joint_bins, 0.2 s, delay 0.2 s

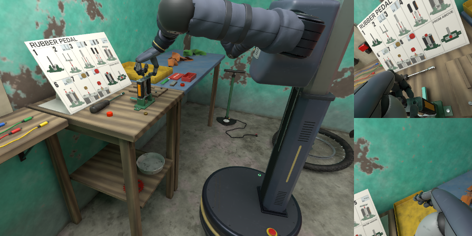R joints 27 53 -1 139 35 -90 103, 511 -286 1090, 65 50 -57, 64 -76 7, 96, tips 15 -12 123, 21 106 124, 4 106 125, -13 107 122, -28 104 102. L joints 100 24 -105 103 59 -78 96, 565 47 919, 0 -1 -100, -99 -17 0, 5, tips 17 -32 107, 18 -62 108, 7 -44 73, -10 -41 63, -22 -40 57. Torso joints 631. Base. Camera 271 870 1190, 16 -86 -48, -98 -20 3

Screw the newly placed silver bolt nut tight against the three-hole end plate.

128 128 128 128 128 128 128 255 128 128 128 128 128 128 128 128 128 128 128 128 128 128 128 125 116 131 112 140 105 159 15 128 128 128 128 128 128 128 128 128 128 128 129 128 128 128 128 128 128 128
